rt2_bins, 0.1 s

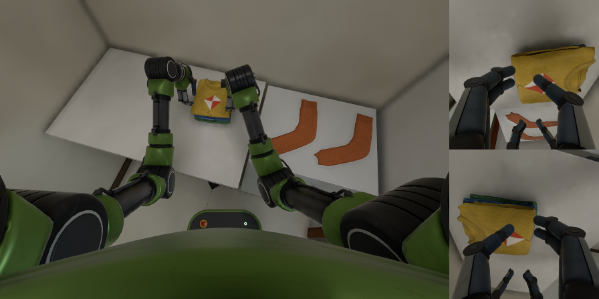R 600 -22 915, 7 10 -99, -100 -2 -7, 31, tips 0 -25 145, 12 23 146, -12 23 146. L 627 140 916, 3 -12 -99, 93 -36 7, 29, tips 0 24 146, 12 -22 147, -12 -22 147. Base. Camera 94 0 1572, 40 0 -92, 0 -100 0

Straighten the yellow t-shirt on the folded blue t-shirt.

0 123 125 131 128 127 129 175 128 129 128 128 128 128 128 128 128 123 132 131 128 128 128 181 128 126 128 128 130 128 128 130 128 128 128 128
